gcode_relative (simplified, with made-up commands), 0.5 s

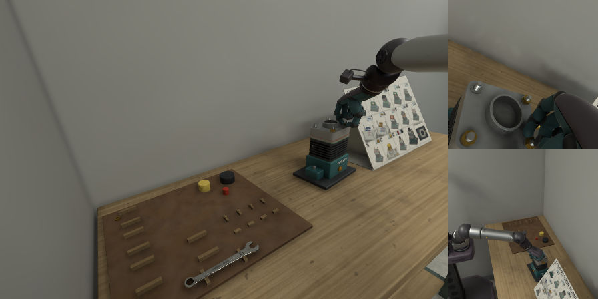R 582 -420 173, 1 0 -100, 94 -34 1, 7, tips 19 31 106, 18 63 108, 7 43 74, -10 40 66, -22 39 59. Base. Camera 178 225 417, 82 -41 -40, -48 -87 -9

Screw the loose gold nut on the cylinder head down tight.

G91 G1 X13.8 Y-17.4 Z0.7 A0.0 B0.0 C0.0 S6.6
M100 (thumb) -1.0 -0.5 0.7
M100 (base) 0.3 0.7 0.0
